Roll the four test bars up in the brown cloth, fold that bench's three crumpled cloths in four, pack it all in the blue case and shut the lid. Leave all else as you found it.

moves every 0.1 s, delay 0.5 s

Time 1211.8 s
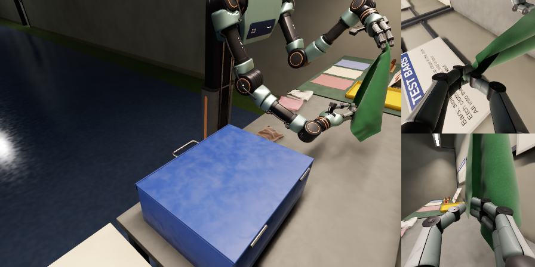C533 R657611477584476549550500413004t500489646i512511647m488509647e550589491 L668548475503547412548577542000t500500644i512500646m488498646e626581558

Rt500505498i500497499m500495498
Rt500517491i500487494m500484493
Rt500528482i500478488m500475487
Rt500533477i500474484m500471483
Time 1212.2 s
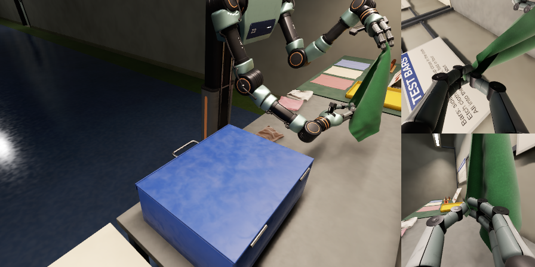C533 R657611477584476549550500413000t500492647i512506647m488505648e550589491 L668548475503547412548577542000t500500644i512500646m488498646e626581558

Rt500532478
R498498500i500477486 L499499502500500501500
R491497498497499501500 L498499506502499505500
R484496496495498503500i500478487 L497499511504497511500
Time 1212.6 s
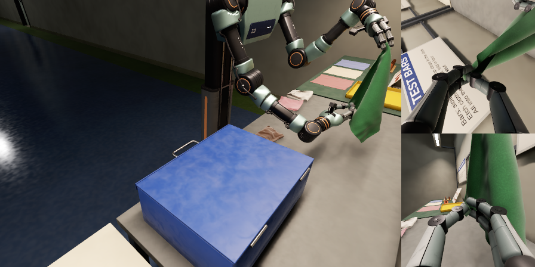C533 R657611477584476549550500413000t500494646i512503647m488504648e550589491 L668548475503547412548577542000t500500644i512500646m488498646e626581558

R480495495494498504500 L497498514504496514500
R480494495494498504500 L497499515504497515500
R480493494494498504500 L497500515504497515500
R480492493494498504500 L498502515504497515500
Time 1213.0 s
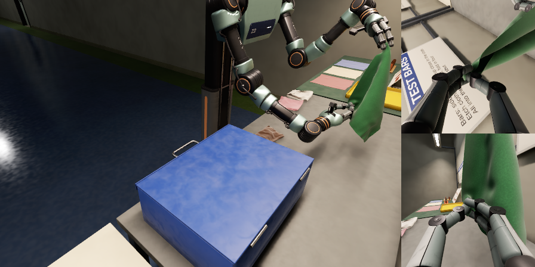C533 R655610477584477549551499414000t500496645i512501646m488502647e549589492 L668548476502548412546578544000t500500644i512500646m488498646e627581559

R480492493494498504500t500529480 L499503515504497515500
R480491493494498504500 L499503516504497515500
R480489492494498504500 L498504517505497515500
R479489492493498504500 L498505517505497515500
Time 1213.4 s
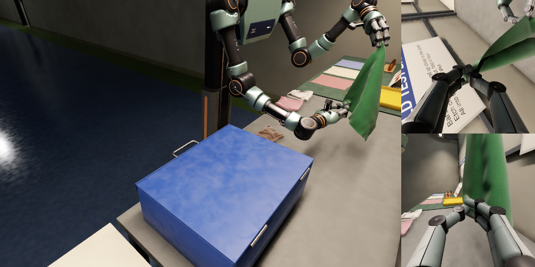C533 R647609475583487553553494416000t500497645i512501646m488502647e541592493 L667548482496553415527582550000t500500644i512500646m488499646e633580563

R480487492493498504500 L498507517504497515500
R480486492494498504500 L498508517504496515500
R480485492494497504500 L498510518504497515500
R480484492494497504500 L497511517504497515500
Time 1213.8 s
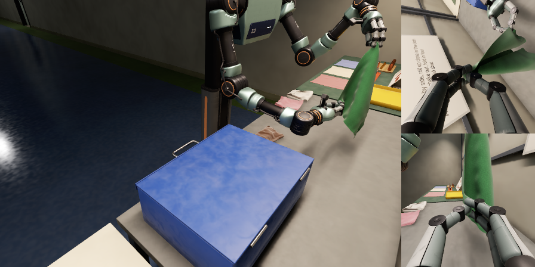C533 R639605471583497556556490418000t500497645i512501646m488502647e533594491 L667550488488556418506583556000t500500644i512500646m488499646e640580570

R481483493494498504500 L497511516504497515500
R482482494494498503500 L496512515504497515500
R483482494494498503500 L495512515504497515500
R484481494494498504500 L494513515505497515500
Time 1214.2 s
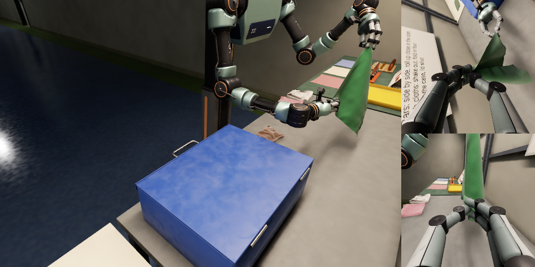C533 R631600468581507559559486421000t500497645i512502646m488502647e525594488 L666553495480558421486578561000t500500644i512499646m488500646e644580580

R484481496494498504500 L494513514505497515500
R485481497494498504500 L494513513504496515500
R486482497494498504500 L492513512504497514500
R487482498494497504500 L491513512504497514500
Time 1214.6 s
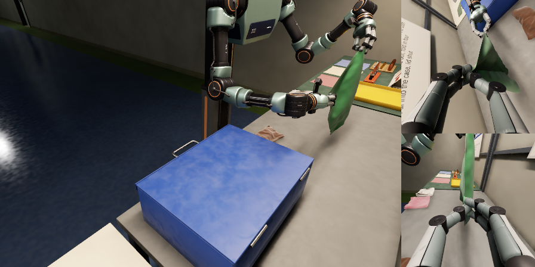C533 R624593465578517560562482424000t500498645i512501646m488502647e519593482 L664559501471557423467570564000t500500644i512499646m488500646e645581591

R487482499494497504500 L491513511504497515500
R488482500494498504500 L491513510504497515500
R489483500494498504500 L490512509505497515500
R489484501493498504500 L490511508505497515500
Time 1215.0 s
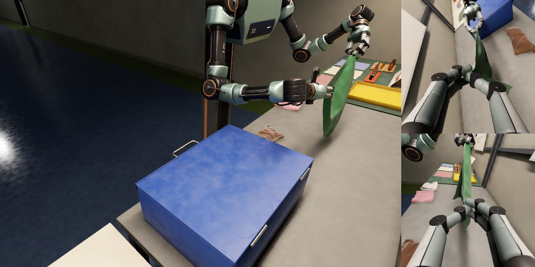C533 R618586463575527560566480427000t500499644i512502646m488502647e514590476 L662565506463555425450557566000t500500644i512499646m488500646e644582599

R489485501493498504500 L489510508504497515500
R489486501494498503500 L490510507504497514500
R493490501497498502500t500526482m500474484 L493506505502498509500
hold
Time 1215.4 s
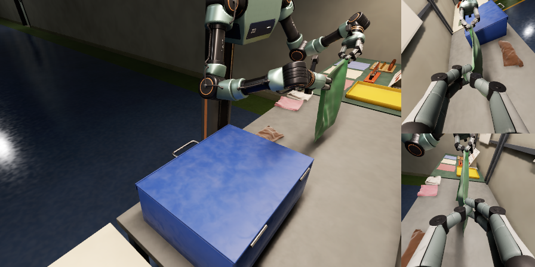C533 R613579463571537559569477431000t500499644i512502646m488502647e511587471 L657570510455551426437540566000t500500644i512499646m488500645e642583606

L500500502
hold
hold
hold
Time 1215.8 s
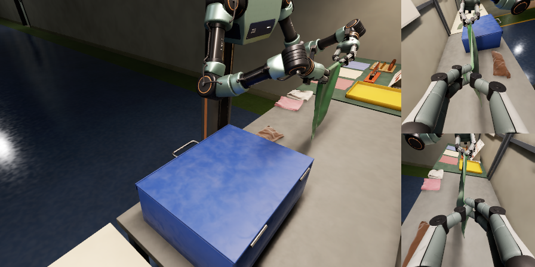C533 R610574463568545558572475435000t500500644i512502646m488502648e510585467 L653574512450546427428524565000t500500644i512499646m488500645e639584610

hold
hold
hold
hold
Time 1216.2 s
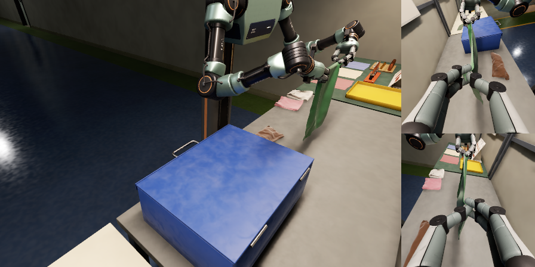C533 R610574463567546558572476435000t500500644i512502646m488502648e510585467 L653574512449545427428524565000t500500644i512499646m488500645e639584610

hold
hold
hold
hold
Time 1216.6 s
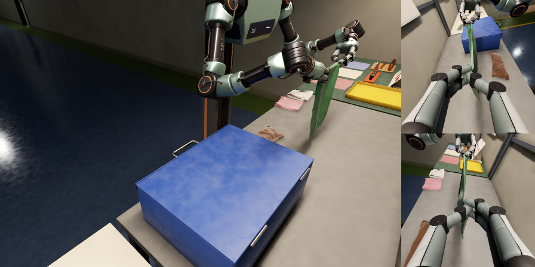C533 R610574463567546558572476435000t500500644i512502646m488502648e510585467 L653574512449545427428524565000t500500644i512499646m488500645e639584610

hold
hold
hold
hold
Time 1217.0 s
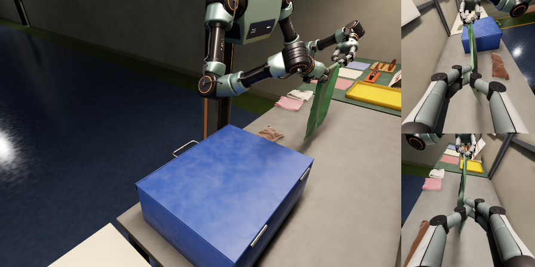C533 R610574463567546558572476435000t500500644i512502646m488502648e510585467 L653574512449545427428524565000t500500644i512499646m488500645e639584610

hold
hold
hold
hold
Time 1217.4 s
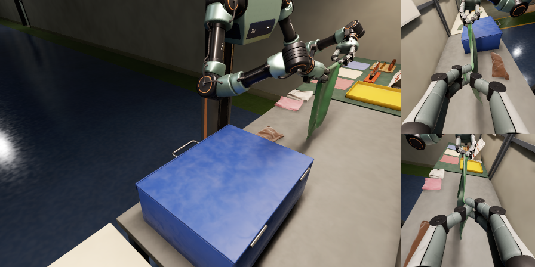C533 R610574463567546558572476435000t500500644i512502646m488502648e510585467 L653574512449545427428524565000t500500644i512499646m488500645e639584610

hold
hold
hold
hold
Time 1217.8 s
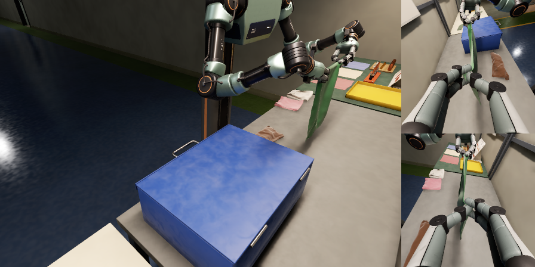C533 R610574463567546558572476435000t500500644i512502646m488502648e510585467 L653574512449545427428524565000t500500644i512499646m488500645e639584610

B496502500
B487507500
B474512500
B462518500
B452522500
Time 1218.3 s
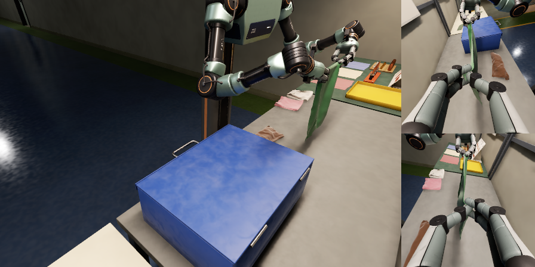C533 R610574463567546558572476435000t500500644i512502646m488502648e510585467 L653574512449545427428524565000t500500644i512499646m488500646e639584610

B445526500
B442527500
B442527500
B445525500
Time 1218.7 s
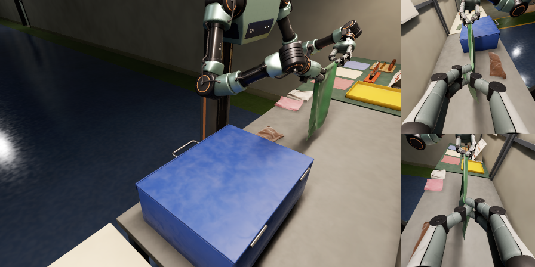C533 R606575472567545558572476435000t500500644i512502646m488502648e506585476 L650575520449546427428524565000t500500644i512499646m488500646e635584620

B450523500
B458520500
B469515500
B480509500
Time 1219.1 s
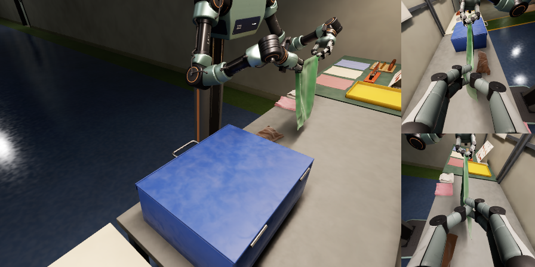C533 R595574498567546558572475435000t500500644i512502646m488502648e496585500 L638574547449545427428524565000t500500644i512499646m488500646e624584644

hold
hold
hold
hold
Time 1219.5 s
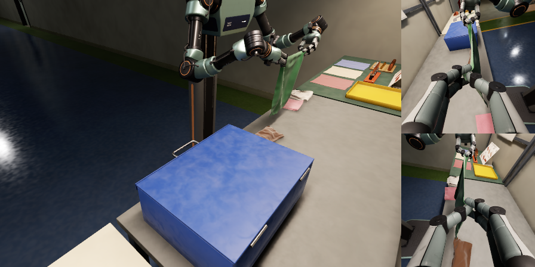C533 R587574517568546558572475435000t500500644i512502646m488502648e488585519 L631574565450545426428524565000t500500644i512499646m488500646e616584662

hold
hold
hold
hold
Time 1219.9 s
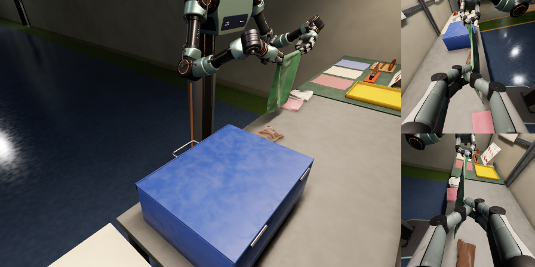C533 R587575517567546558572476435000t500500644i512502646m488502648e487585521 L630575566449545427428524565000t500500644i512499646m488500646e615584664

hold
hold
R499499501 L499499501
hold
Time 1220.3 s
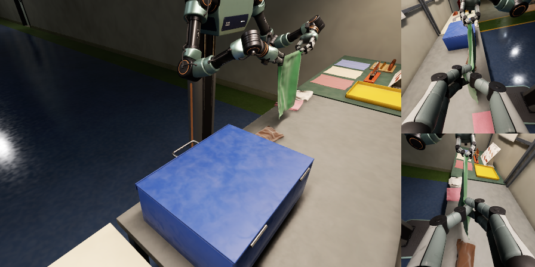C533 R586574518567546558572476435000t500500644i512502646m488502648e487585520 L630574567449545427428524565000t500500644i512499646m488500646e615584664

R497499502500500500500 L498499503
R492501507500500501500 L493501508501500500500
R485503512 L486503513502500501500
R481503515501500502500 L483504517
